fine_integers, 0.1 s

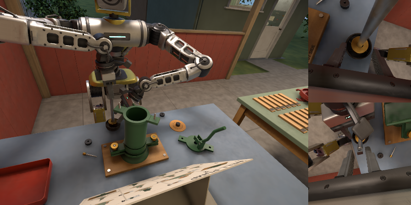R 279 -67 199, 0 8 -100, 100 -1 0, 26. L 278 -42 64, 5 -64 -76, -100 -8 0, 58. Base. Camera 846 -137 570, -73 36 -58, 37 92 11
27892,-6741,19948,-21940,-21659,-960,2605,27807,-4245,6420,18939,-17536,6920,5797,0,0,0

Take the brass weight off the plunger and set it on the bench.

27863,-8053,23623,-21930,-21665,-974,2605,27802,-4248,6449,18938,-17539,6922,5797,-2,-3,-1
